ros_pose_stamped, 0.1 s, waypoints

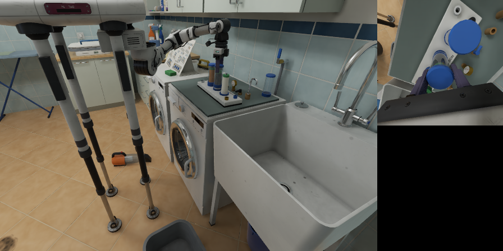R 647 -93 1019, 0 0 -100, 75 66 0, 53. Base. Camera 78 -1023 1307, 31 78 -53, 93 -38 -1
pose: {position: {x: 0.6469, y: -0.0930, z: 1.0185}, orientation: {x: -0.409, y: -0.912, z: -0.002, w: 0.001}}
gripper: {position: 0.0528}
base: {forward: 0.0000, left: 0.0000, turn_left: 0.000}

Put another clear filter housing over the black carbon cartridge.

pose: {position: {x: 0.6477, y: -0.0931, z: 1.0190}, orientation: {x: -0.407, y: -0.914, z: 0.002, w: 0.000}}
gripper: {position: 0.0637}
base: {forward: 0.0003, left: -0.0001, turn_left: 0.000}
